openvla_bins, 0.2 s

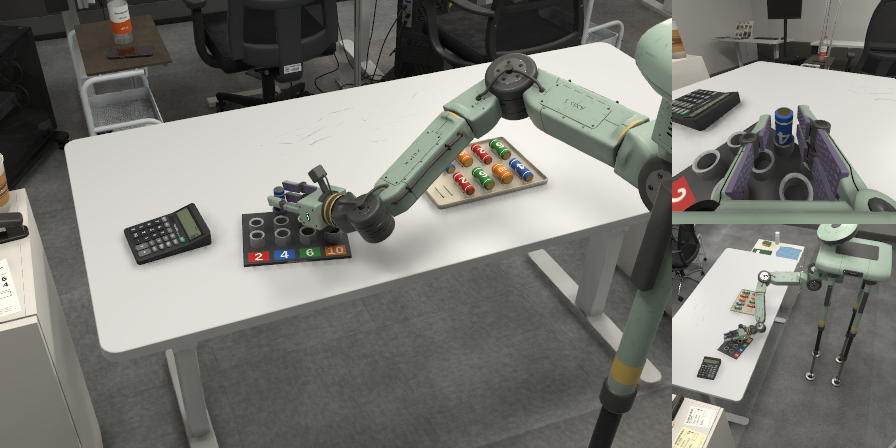R -106 -55 1545, -69 -18 70, 70 -44 56, 33. Base. Camera 956, -1 -80 -61

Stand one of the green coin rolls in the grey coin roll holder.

130 126 125 128 128 128 70 128 128 128
